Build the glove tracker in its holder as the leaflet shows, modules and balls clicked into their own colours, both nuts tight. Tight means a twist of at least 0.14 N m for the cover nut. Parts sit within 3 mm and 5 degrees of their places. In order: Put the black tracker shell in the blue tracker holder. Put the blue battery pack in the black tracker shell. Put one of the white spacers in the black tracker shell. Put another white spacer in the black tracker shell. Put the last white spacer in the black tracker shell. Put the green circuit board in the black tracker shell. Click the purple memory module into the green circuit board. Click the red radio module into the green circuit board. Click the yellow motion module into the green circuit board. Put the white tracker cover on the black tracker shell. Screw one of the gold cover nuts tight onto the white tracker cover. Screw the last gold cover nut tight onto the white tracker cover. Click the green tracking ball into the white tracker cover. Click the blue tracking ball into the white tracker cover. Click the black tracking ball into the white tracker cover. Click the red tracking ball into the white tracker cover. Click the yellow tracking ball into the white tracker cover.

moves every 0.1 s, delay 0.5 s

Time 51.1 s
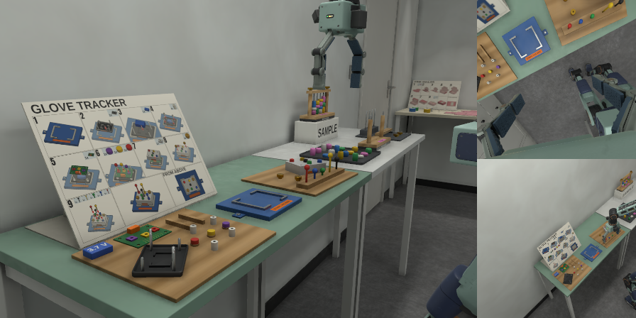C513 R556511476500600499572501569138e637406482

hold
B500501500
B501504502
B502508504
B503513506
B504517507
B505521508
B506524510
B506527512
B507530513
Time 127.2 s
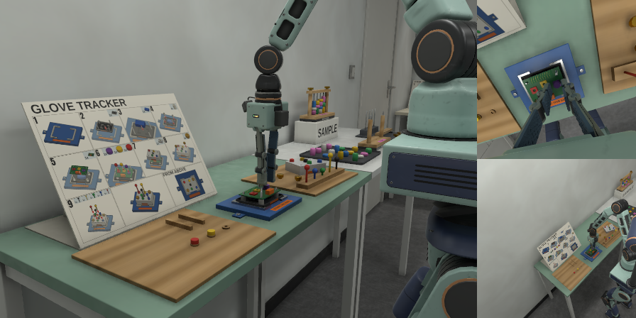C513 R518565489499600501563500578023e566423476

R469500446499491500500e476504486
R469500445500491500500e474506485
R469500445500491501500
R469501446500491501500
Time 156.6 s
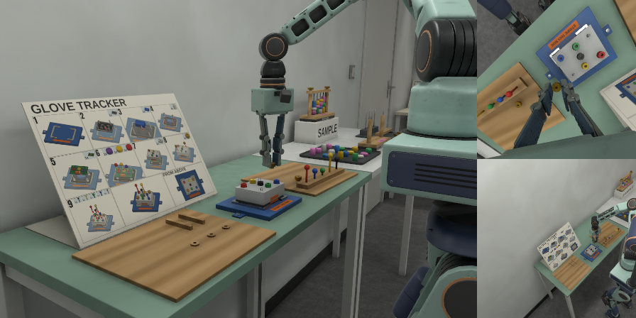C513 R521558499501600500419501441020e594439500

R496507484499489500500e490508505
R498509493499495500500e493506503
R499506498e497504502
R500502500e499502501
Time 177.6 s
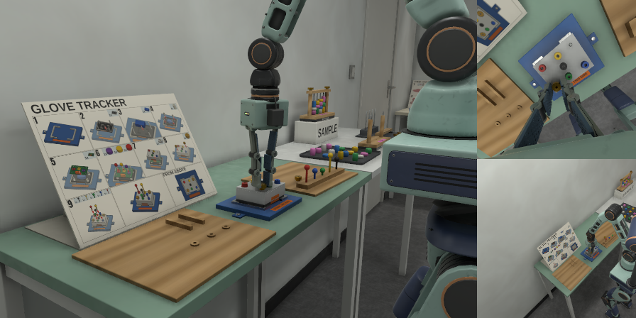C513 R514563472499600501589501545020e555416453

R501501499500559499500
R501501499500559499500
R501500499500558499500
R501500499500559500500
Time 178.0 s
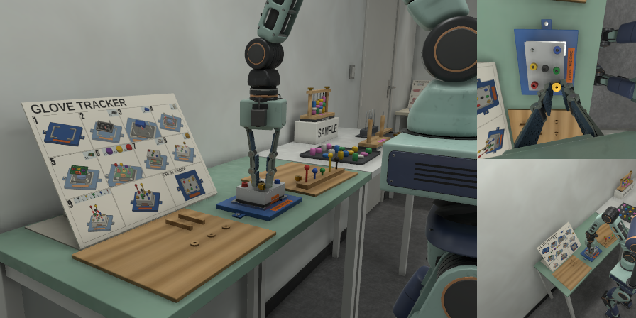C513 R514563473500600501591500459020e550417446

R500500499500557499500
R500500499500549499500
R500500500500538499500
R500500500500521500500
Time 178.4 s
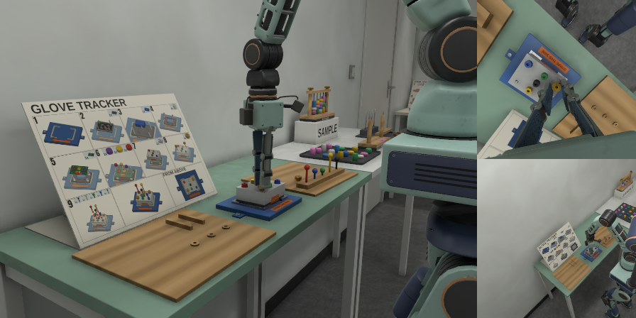C513 R514563473501600500524500403020e546418440

hold
hold
R500500500500500500514
R500500500500500500507
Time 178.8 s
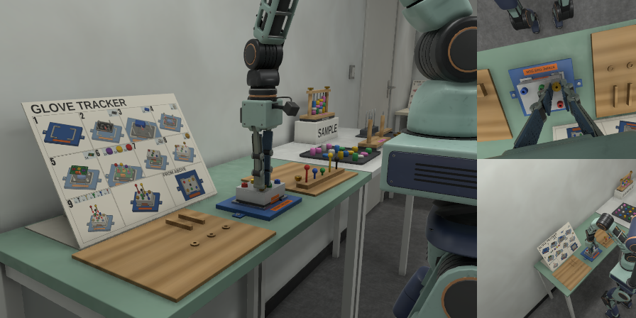C513 R514563473501600499444500417020e542420433

hold
hold
R500500500500497500500
R500499500500485500500
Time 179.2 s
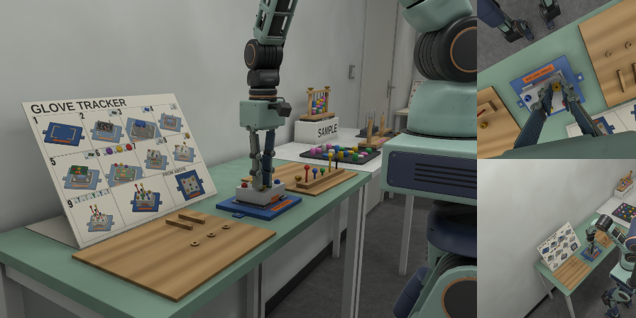C513 R514563473501600499430500429020e541420432

R500498500500470500500
R501499500500455500500
R501500500500446500500
R501500500500441500500
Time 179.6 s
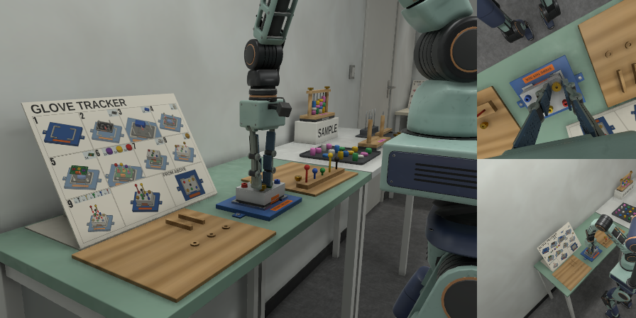C513 R514563473501600499430500429027e541421431

R501499500500441501500
R501500500500440501500
R501500501500441500500
R500500501500442500500
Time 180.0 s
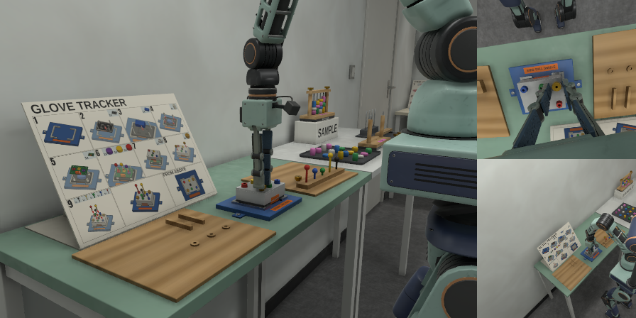C513 R514563472501600499465500406027e543419434

R500499501500441500500
R501499501500441500500
R500500500500441500500
R500500500500440500500
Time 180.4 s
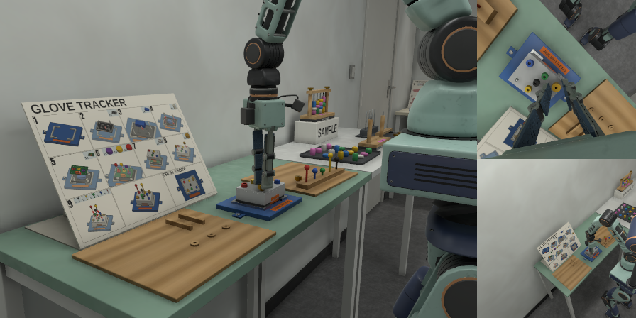C513 R515563472501600501551500414027e547417441

R500500500500441499500
R501500501500442499500
R501500501499442499500e512502522
R500500501499441499500
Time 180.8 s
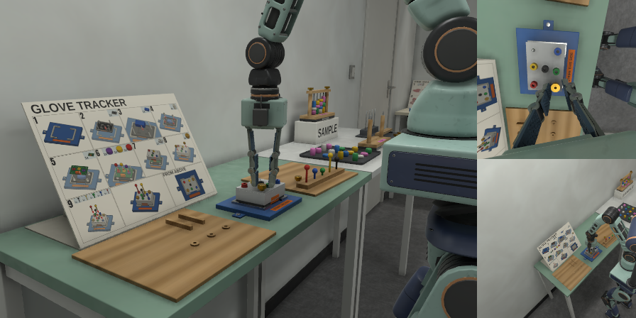C513 R515563473500600502599500485027e551416447

R499500501500441500500
R500500500500440500500
R500500500500442500500
R499500500500441500500
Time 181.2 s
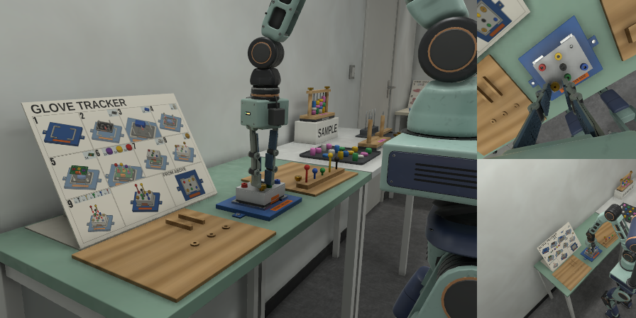C513 R514563473499600502573499568027e555416453

R499500499500441499500
R499500499500441499500
R499501500499441500500
R500500500499441500500e512510524
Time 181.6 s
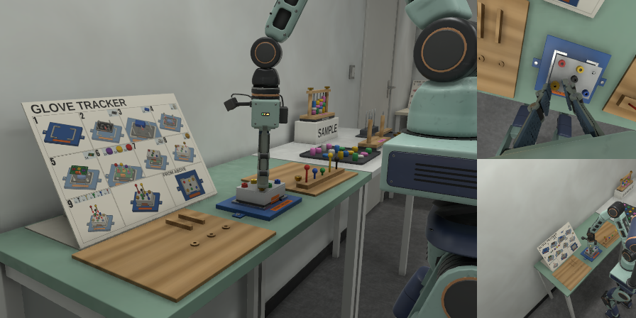C513 R514563473498600501493499600027e560417462

R500500499500441499500
R500500499500441499500
R500500499500440500500
R500500500499442500500
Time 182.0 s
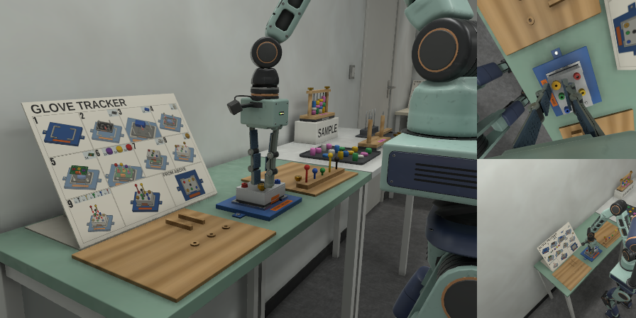C513 R514563472499600500418500557027e564419470

R501501499499443499500e511515521
R500501499500451500500
R500501500500462500488
R500501500500479500500
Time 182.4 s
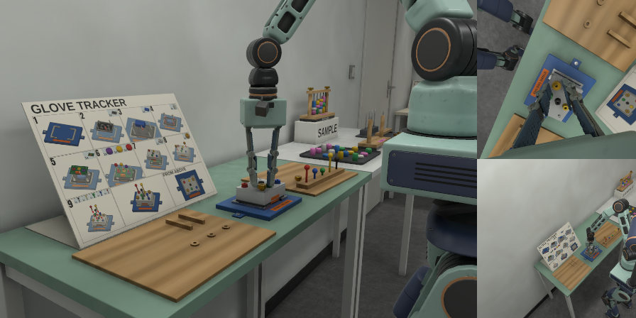C513 R514563472501600499404500471027e569424479

R500501500500493500500
R500501500500499500500
hold
R500501500500500500494
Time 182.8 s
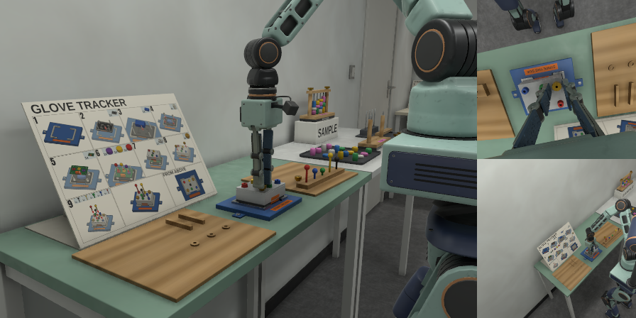C513 R514563472501600499457500410027e573429487

hold
hold
R500501500500516500500
R500501500500532500500
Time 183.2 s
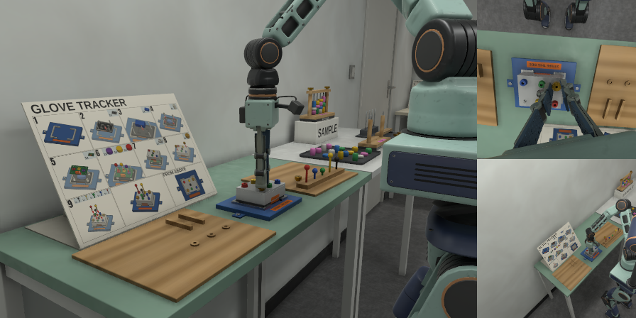C513 R514563472501600500475500403020e574431489

R500501500500544500500
R500501501500554500500
R500501501501558500500e491489483
R500501501501560500500
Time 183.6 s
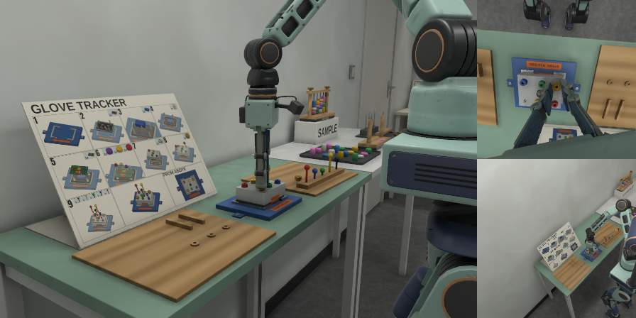C513 R514563472501600500472500404020e574431489

R500501502501559500500
R500501502501560500500
R501501502501559500500
R501501503501559500500
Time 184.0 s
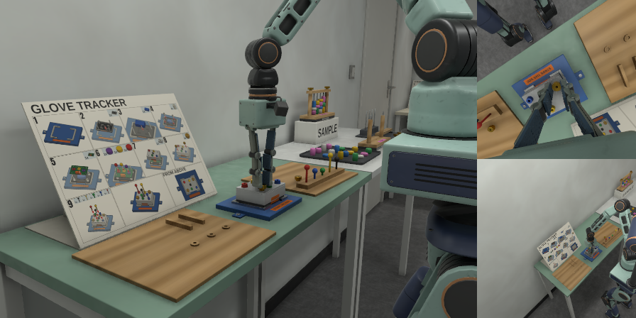C513 R514563472501600498417500444020e571427484

R501501503501559500500
R502501503501558500500
R502501503501559500500
R502500503501559499500
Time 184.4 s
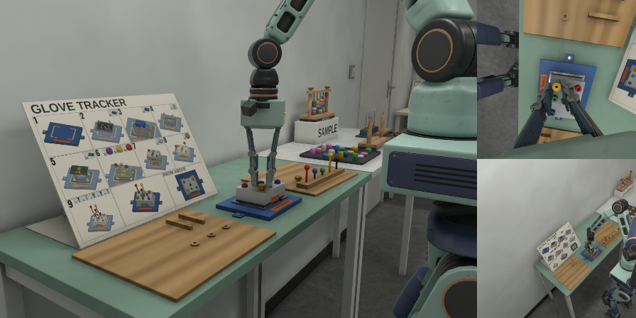C513 R514563472499600498404500529020e567422475

R503500503501558499500
R503501502501559499500
R503501502501560499500
R503501501501560499500
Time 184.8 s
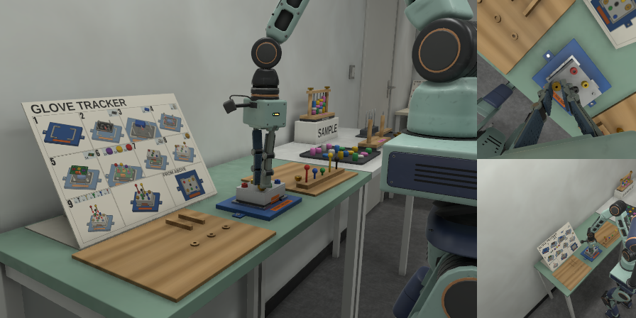C513 R514563472498600499462500592020e563418467

R504501501501560500500
R504500501500559500500
R503500500500559499500
R503501500500559498500
